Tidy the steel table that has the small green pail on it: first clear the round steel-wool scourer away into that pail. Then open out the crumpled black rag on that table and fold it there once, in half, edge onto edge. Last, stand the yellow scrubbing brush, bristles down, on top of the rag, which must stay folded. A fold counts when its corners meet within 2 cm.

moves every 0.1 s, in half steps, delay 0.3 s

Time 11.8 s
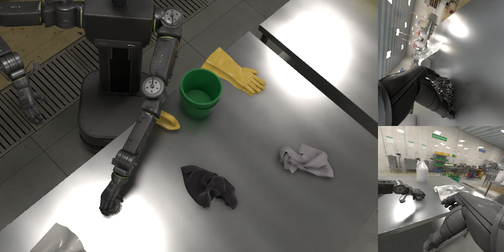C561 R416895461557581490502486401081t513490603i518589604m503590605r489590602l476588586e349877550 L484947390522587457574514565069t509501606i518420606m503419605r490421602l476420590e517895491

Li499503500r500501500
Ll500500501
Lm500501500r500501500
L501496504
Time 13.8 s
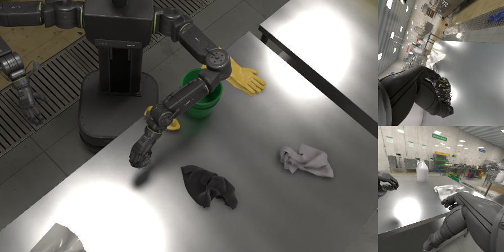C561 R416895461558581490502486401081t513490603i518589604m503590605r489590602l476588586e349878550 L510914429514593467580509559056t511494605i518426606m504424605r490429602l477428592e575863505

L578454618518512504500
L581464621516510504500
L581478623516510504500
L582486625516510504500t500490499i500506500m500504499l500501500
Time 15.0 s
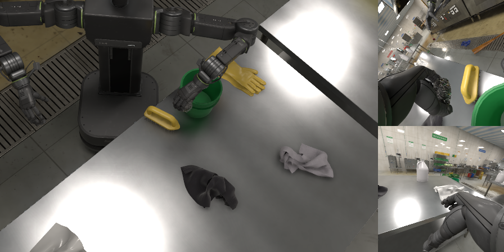C561 R417895461557581490502486401081t513490603i518589604m503590605r489590602l476588586e349877549 L549901486503599488589503546052t510492604i518428606m504426605r490430602l477430592e607877558

Re499502498 L557502586513508501500e484482595
L547500574511506501500e485458589
Re500500500 L537498558508504500500e483452569
L523498537e487468543
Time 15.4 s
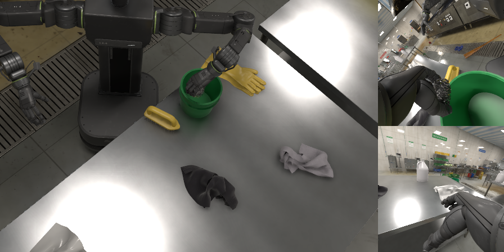C561 R417895461557581490502486401081t513490603i518589604m503590605r489590602l476588586e349877549 L560902504500600495591502541051t509491604i518429606m504427605r490431602l477431592e606886575

Le495484518
L504498507502502499500
hold
hold
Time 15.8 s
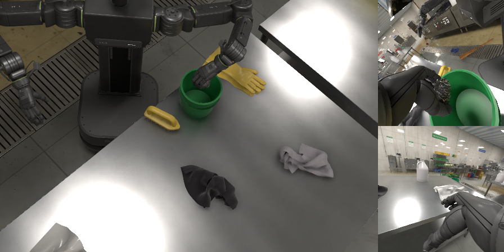C561 R417895461557581490502486401081t513490603i518589604m503590605r489590602l476588586e349877549 L566902513499600499592501540050t509491604i518429606m504427605r490431602l477432592e604880588

L498518501e497490505
L494538500e495482514
L494568500t502491500r500502500e493472519
L494588500t502490499i500507499m500505499l500501500e493470519
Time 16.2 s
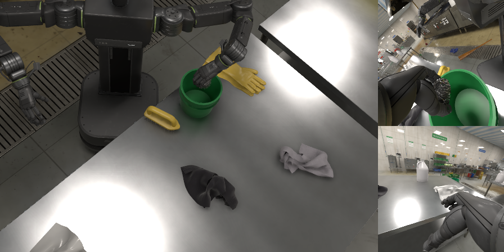C561 R417895460557581490502486401081t513490603i518589604m503590605r489590602l476588586e349878549 L566902513500600500592501539050t509491604i518430606m504427605r490431602l477432592e604879588

L496600501e495478512
L496602501e499488502
L499602502e501494496
L499600502e504502491
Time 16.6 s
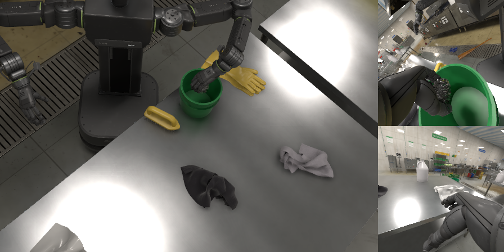C561 R417895461557581490502486401081t513490603i518589604m503590605r489590602l476588586e349878549 L565913512499600500592501539049t510490604i518430605m504428605r490432602l477433592e603876591

L499588504
L499570502
L501544502t500490500i500505500r500502499l500501500
Lt500493500i500504500m500503500
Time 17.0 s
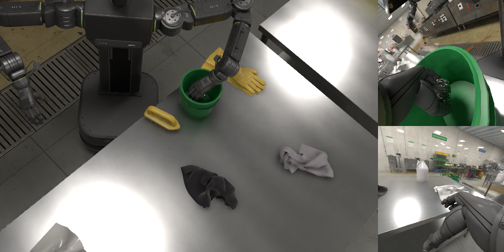C561 R417895461557581490502486401081t513490603i518589604m503590605r489590602l476588586e349878549 L565932512499600500592501539048t510490604i518431605m504428605r490432602l477433592e603875590

Lt500498500i500501500m500501500r500501500l501500500
Lt500501500i500499500m500499500r500499501l500499500
Lt500501500m500498500r500498501l500498500
Lt500502500i500498500m500498500r500497500l500497500
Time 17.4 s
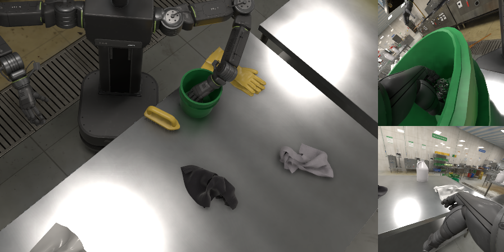C561 R417895460557581490502486401081t513490603i518589604m503590605r489590602l476588586e349878549 L565937512499600500592501539049t510490604i518431605m504428605r490433602l476434592e603875588

Lt500502500i500497500m500497500r500497500l500496500
Lt501507500i500494500m500494500r500492500l500493500
Lt502511500i500490500m500490500r500488500l500490498
Lt502509500m500493500
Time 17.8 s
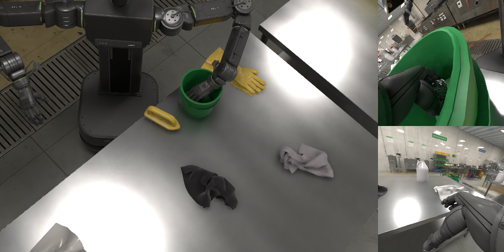C561 R417895461557581490502486401081t513490603i518589604m503590605r489590602l476588586e349878549 L565937512500600500592501539053t510493604i518429605m504426605r490431602l477431592e603875588

Lm500497500l500494497
Lt501501500m500501500
hold
hold
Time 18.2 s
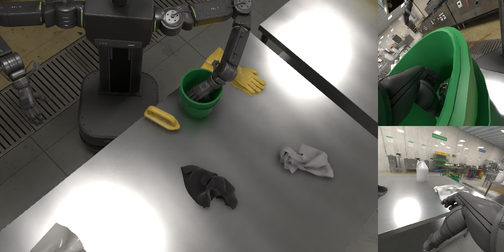C561 R417895461557581490502486401081t513490603i518589604m503590605r489590602l476588586e349878549 L565937512500600500592501539072t512503604i518419605m503417605r490419603l477422591e603875588

hold
hold
L499500502
hold
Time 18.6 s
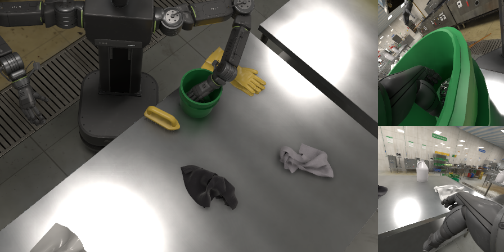C561 R417895461557581490502486401081t513490603i518589604m503590605r489590602l476588586e349878549 L565937512500600500592501539072t512503604i518418605m504418605r490418602l477421590e603875588

hold
L498498501
hold
L499484502
L499464502
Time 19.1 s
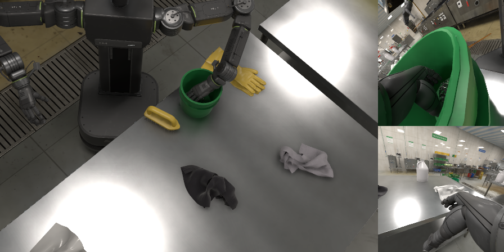C561 R417895461557581490502486401081t513490603i518589604m503590605r489590602l476588586e349878549 L565937512500600500592501539072t512503604i518418605m504418605r490418602l477421590e603875588

L499432502
L501404502
L501382502
L498370501500498500500t500497500i500502500m500502500r500501500l500503501
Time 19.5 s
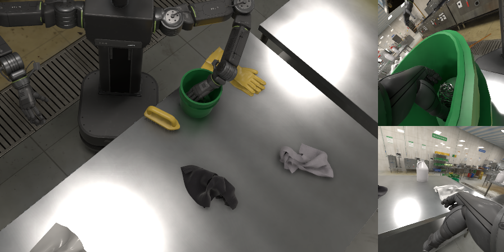C561 R417895460557581490502486401081t513490603i518589604m503590605r489590602l476588586e349878549 L565934512500600500592501539072t512503604i518418605m504418605r490418602l477421590e603875589

L497372482501494498500t500492500i500508500m500508500r500506500l500508502
L494384456501488496500t500487500i500512500m500512500r500511500l500512501
L491416420504478493500t500487500i500512500m500512500r500511500l499509500
L487452390504472491500t500488500i500512500m500512500r500511500
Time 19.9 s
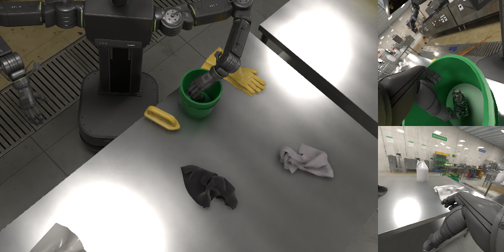C561 R417895461557581490502486401081t513490603i518589604m503590605r489590602l476588586e349878549 L565918512500600499592500539071t512503604i518419605m504419605r490418602l477422591e602874591

L485486369506466490500t500496500i500502500m500501500l499499499
L483508362505464488500t500501500i500501500m500501500r500501500l500499500
L483526362505464488500t500498500i500503500m500503500r500503500l500501500
L484540365503466487500i500504500m500503500r500503500
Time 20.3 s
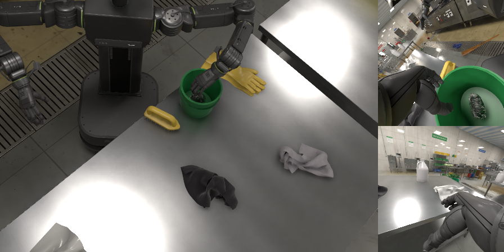C561 R417895461557581490502486401081t513490603i518589604m503590605r489590602l476588586e349878549 L564903502504600501588496548043t513488604i518433605m504433605r490431602l477435592e606875578

L483554370503466487500t500499500i500501500m500501500r500501500l500501500
L484562374503468487500t500499500i500501500m500501500r500502500
L485568376503468489500t500495500i500503500m500502500e466524389
L485572378503468489500t500499500i500501500m499500500e458516393
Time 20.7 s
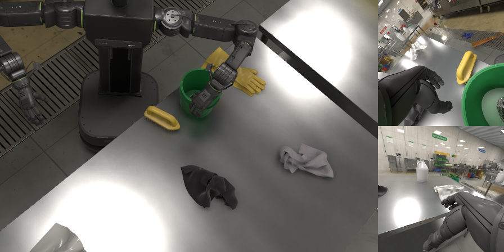C561 R417895460557581490502486401081t513490603i518589604m503590605r489590602l476588586e349878549 L561907477510599507575488565037t513485604i518437605m504436605r490436602l477435592e605881549

L485574378503468487500t500499500m500501500e454508399
L486574379502468485500t500501500e445512397
Re500498500 L488572381502470485500e437520397
L487568385501470487500e430522403
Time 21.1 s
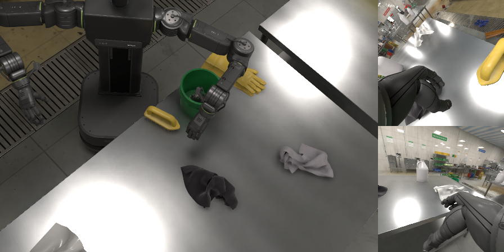C561 R417895460557581490502486401081t513490603i518589604m503590605r489590602l476588586e349878549 L559918457514598513561481577033t513483604i518438605m503437605r490437603l477435592e599885532

L490558403501476489500
L492548425500480492500
L494530454
L498516476
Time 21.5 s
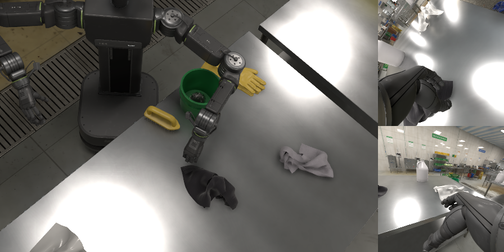C561 R417895460557581490502486401081t513490603i518589604m503590605r489590602l476588586e349878550 L557928440518597517548476584034t513484604i518437605m504438605r490437603l477435592e591887519

hold
hold
hold
hold
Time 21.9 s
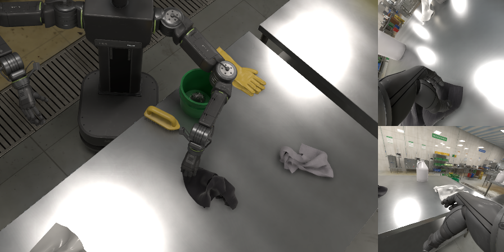C561 R417895460557581490502486401081t513490603i518589604m503590605r489590602l476588586e349877550 L556934430519596520540474588034t513484604i518437605m504438605r490437603l477435592e584889511

L496516501501494502500
L494532500501488504500
L491548498504484505500
L491552498504482507500
L494550502
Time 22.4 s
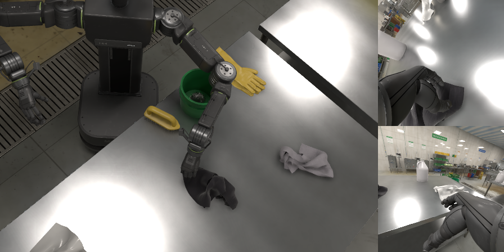C561 R417895461557581490502486401081t513490603i518589604m503590605r489590602l476588586e349877550 L556934430519596519539474588034t513484604i518437605m504438605r490437603l477435592e584889511

L497540505
L501528510
L504514515498498501500
L506506521
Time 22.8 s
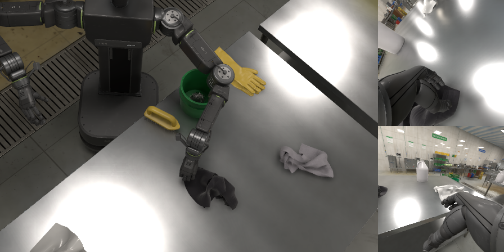C561 R417895460557581490502486401081t513490603i518589604m503590605r489590602l476588586e349877550 L555942429514596523532474591034t513484604i518437605m504438605r490437603l477435592e582893510

L506500523
L508496523
L506494521
L506496515
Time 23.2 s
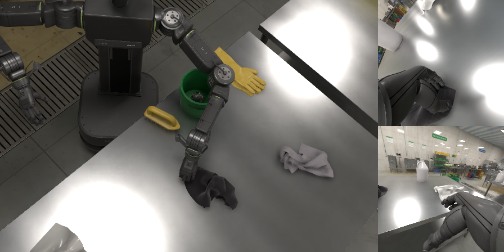C561 R417895461557581490502486401081t513490603i518589604m503590605r489590602l476588586e349877550 L555946431514596522531474592034t513484604i518438605m504438605r490437603l477435592e584894513

L503496510
hold
hold
hold
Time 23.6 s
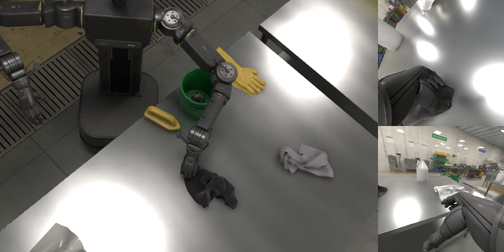C561 R417895461557581490502486401081t513490603i518589604m503590605r489590602l476588586e349877550 L556946434514597522530474592034t513484604i518438605m504438605r490437603l477435592e586894515

L501500502496500501500t500498500i500501500r500504500l500505500
L501500504491500505500t501490498i500505499m500502499r500506500l500506500
L501502504484502509500t500497500i500502500m500501500r500503500l500503500
L504502505478502510500t501490498i500505499m500503499r500504500l500503500
L502502506478502510500t499504501i500499501m500501501r500498500l500498500
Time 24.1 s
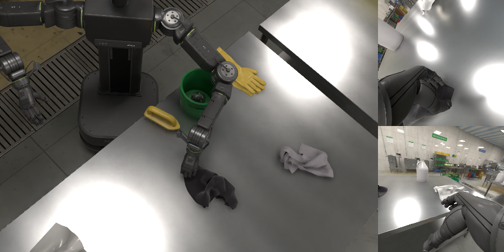C561 R417895461557581490502486401081t513490603i518589604m503590605r489590602l476588586e349877550 L556946434513597522531475592033t513483604i518438605m504438605r490439603l476438592e586894515

L501500504482500509500
L501500504
L501500502495500504500t500502500
hold
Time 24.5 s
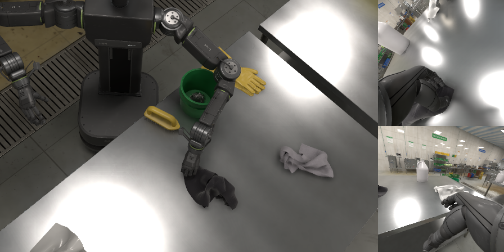C561 R417895461557581490502486401081t513490603i518589604m503590605r489590602l476588586e349877550 L556946435508599511532487594025t513478604i518441605m504440605r490442603l476440592e590895519

Lt500497500i500505500m500503500r500504500l500503500
Lt500495500i500507499m500506499r500506500l500505500
Li500508499l501505500
Lt500496500i500507500m500505500r500506500l501506500
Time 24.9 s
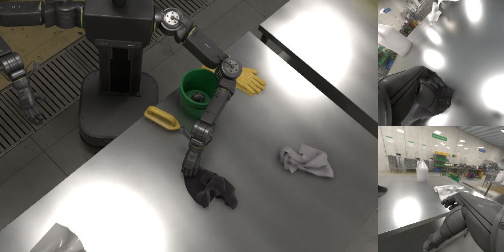C561 R417895460557581490502486401081t513490603i518589604m503590605r489590602l476588586e349877550 L556946434506600507533491594029t512481604i518440606m504440606r490440603l476438592e591896521

Lt500496500m500504500r500506500l500506500
Lt500496500i500505500m500504500r500506500l500506500
Lt500496500i500506500m500505500r500506499l500506500
Lt500496500i500506500m500505500r500506499l500506500
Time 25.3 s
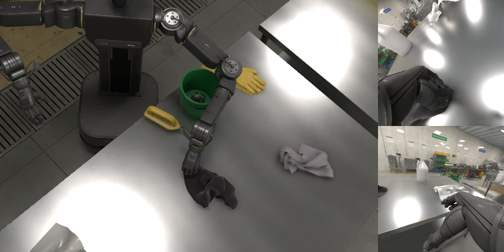C561 R417895461557581490502486401081t513490603i518589604m503590605r489590602l476588586e349877550 L556946434506600507533491594016t513476604i518449606m504446605r490447603l477445592e591896521

Lt500496500i500506499m500505500r500506500l500506500
Lt500495500i500507498m500505500l500506500
Lt500495500m500505500r500505500l500506500
Lt500495500m500505500r500505500l500505500
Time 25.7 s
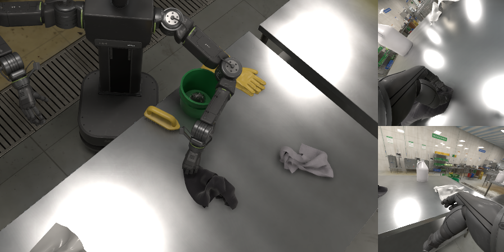C561 R417895461557581490502486401081t513490603i518589604m503590605r489590602l476588586e349877550 L556946434506600508533491594004t513471604i518456606m504453605r490456602l477453592e591896521

Lt500493499i499504499m500506499
Lt500497499m500507499
Lt501488496m500504498
Lt503472488i498513494m501507495
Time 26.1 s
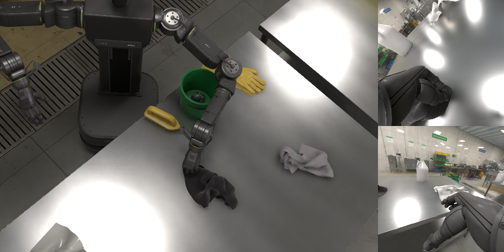C561 R417895461557581490502486401081t513490603i518589604m503590605r489590602l476588586e349877550 L556946434506600508533491594000t513470606i519458605m503456606r489460603l476459592e591896521

Lt505459477i498520490m501510493
Lt506457473i497522488m501513492
Li496521488
hold
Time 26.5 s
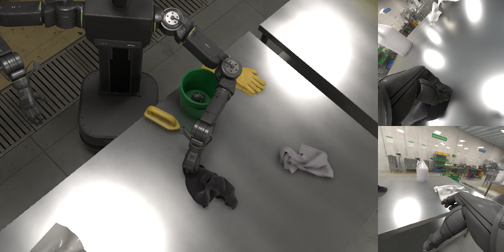C561 R417895461557581490502486401081t513490603i518589604m503590605r489590602l476588586e349877550 L556946434506600508533491594000t513469605i519459605m504457606r490462603l476460592e591896521

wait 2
L499480502499500502500
L499458502495500504500
L497424505492502508500
L495396505491502511500e516464514
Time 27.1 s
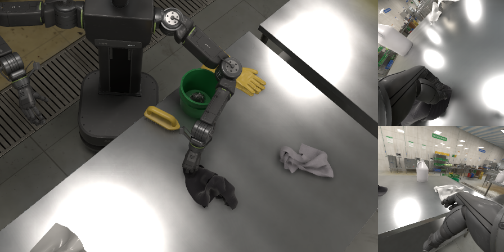C561 R417895461557581490502486401081t513490603i518589604m503590605r489590602l476588586e349877550 L556946434506600508533491594000t512466605i518458605m504456607r490462603l476460592e591896521

L493374506489504513500
L489364507487504514500
L480360510489506513500
L472360510489506513500
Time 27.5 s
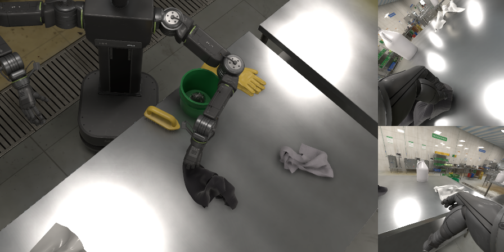C561 R417895461557581490502486401081t513490603i518589604m503590605r489590602l476588586e349878550 L555934435502600503534496594000t512466605i518458605m504456607r490462603l476460592e593893523

L458364513491508513500
L448368514494508514500
L438372517495510512500e484462473
L431376519495510512500e480454472
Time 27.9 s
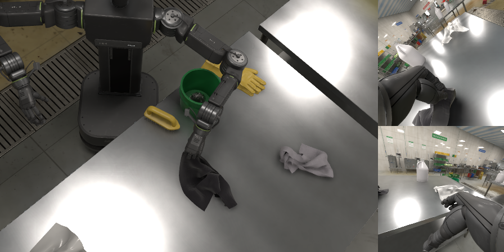C561 R417895461557581490502486401081t513490603i518589604m503590605r489590602l476588586e349878550 L552912436495600497536505593000t512466605i518459605m504456607r490462603l476460592e595886524

L423380521497512511500e478444471
L421382522497512511500e473432470
L418384520499512511500e470422473
L418384520496512509500e467416476
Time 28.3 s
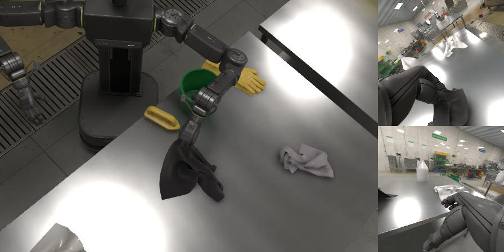C561 R417895460557581490502486401081t513490603i518589604m503590605r489590602l476588586e349877550 L542891438488599494541510591000t512466605i518459605m504456607r490462603l476460592e593880521

L418384520496512509500t507460474e464416481
L419384522496512509500e459422480
L419384522497512511500e454420482
L421384522497512511500e451418486
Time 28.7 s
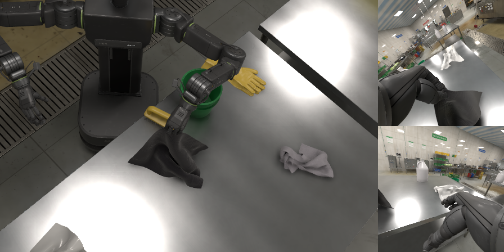C561 R417895461557581490502486401081t513490603i518589604m503590605r489590602l476588586e349878550 L527870441481598494547514587000t512466605i518459605m504456607r490462603l476460592e587865516

L422386519497510511500e447420489
L427392520496510509500e445428488
L438410517498508507500e450440493
L454432515498508507500e460452498
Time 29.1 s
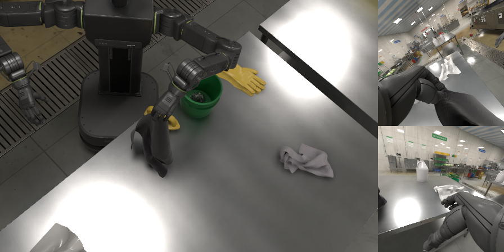C561 R417895461557581490502486401081t513490603i518589604m503590605r489590602l476588586e349878550 L515854444476597494551518584000t512466605i518459605m504456607r490462603l476460592e582856514

L474460509
L489480505499502502500
hold
hold
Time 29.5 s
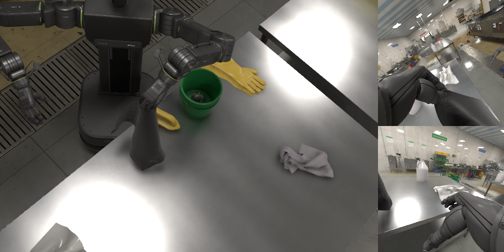C561 R416895461557581490502486401081t513490603i518589604m503590605r489590602l476588586e349877550 L505840446472596495554520582000t512466605i518459605m504456607r490462603l476460592e573845513

L501498504
L501498504
hold
hold
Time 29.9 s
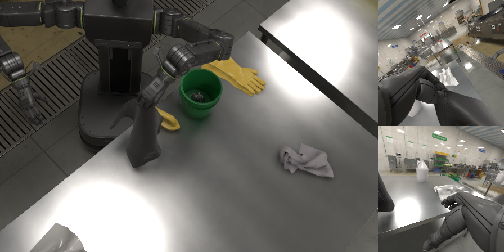C561 R417895460557581490502486401081t513490603i518589604m503590605r489590602l476588586e349878550 L504838446471596494554521581000t512466605i518459605m504456607r490462603l476460592e572843513

L503498503
hold
hold
hold
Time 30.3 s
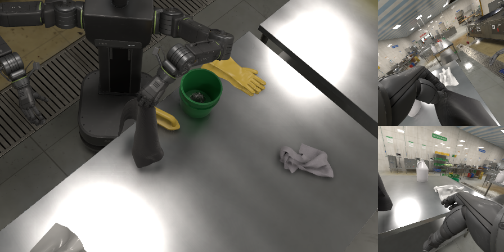C561 R417895461557581490502486401081t513490603i518589604m503590605r489590602l476588586e349878550 L504838447471596494554521581000t512466605i518459605m504456607r490462603l476460592e572843513

hold
hold
hold
hold
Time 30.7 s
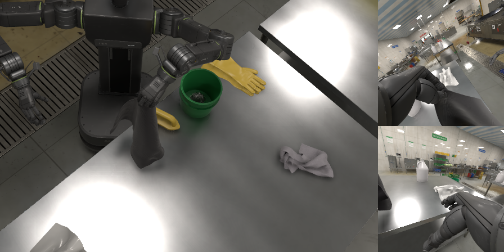C561 R417895461557581490502486401081t513490603i518589604m503590605r489590602l476588586e349878550 L504838447471596494554521581000t512466605i518459605m504456607r490462603l476460592e572843514

hold
hold
hold
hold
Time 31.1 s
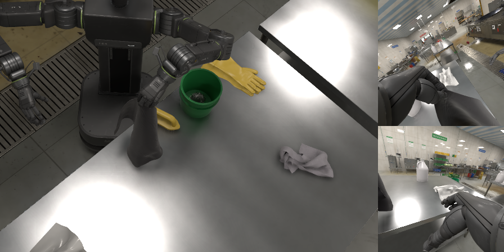C561 R417895461557581490502486401081t513490603i518589604m503590605r489590602l476588586e349878550 L504838447471596494554521581000t512466605i518459605m504456607r490462603l476460592e572843514

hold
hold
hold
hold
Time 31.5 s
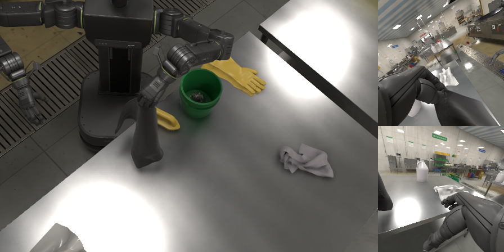C561 R417895461557581490502486401081t513490603i518589604m503590605r489590602l476588586e349878550 L504838447471596494554521581000t512466605i518459605m504456607r490462603l476460592e572843514

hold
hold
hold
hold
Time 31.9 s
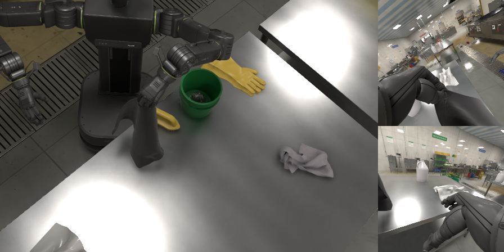C561 R417895461557581490502486401081t513490603i518589604m503590605r489590602l476588586e349878550 L504838447471596494554521581000t512466605i518459605m504456607r490462603l476460592e572843514

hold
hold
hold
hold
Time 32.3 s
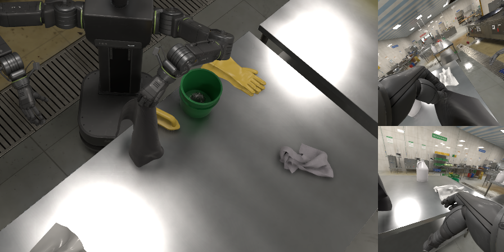C561 R417895461557581490502486401081t513490603i518589604m503590605r489590602l476588586e349878550 L504838447471596494554521581000t512466605i518459605m504456607r490462603l476460592e572843514

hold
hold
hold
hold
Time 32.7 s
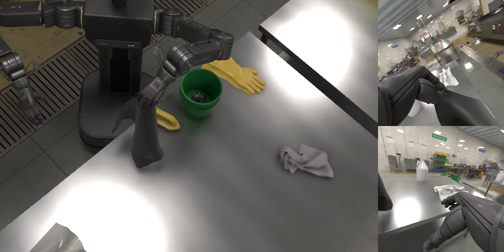C561 R417895461557581490502486401081t513490603i518589604m503590605r489590602l476588586e349878550 L504838447471596494554521581000t512466605i518459605m504456607r490462603l476460592e572843514

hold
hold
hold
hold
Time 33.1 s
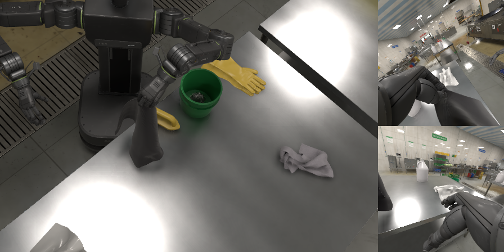C561 R417895461557581490502486401081t513490603i518589604m503590605r489590602l476588586e349878550 L504838447471596494554521581000t512466605i518459605m504456607r490462603l476460592e572843514

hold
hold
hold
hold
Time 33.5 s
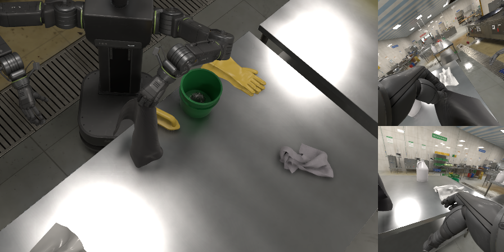C561 R417895461557581490502486401081t513490603i518589604m503590605r489590602l476588586e349878550 L504838447471596494554521581000t512466605i518459605m504456607r490462603l476460592e572843514

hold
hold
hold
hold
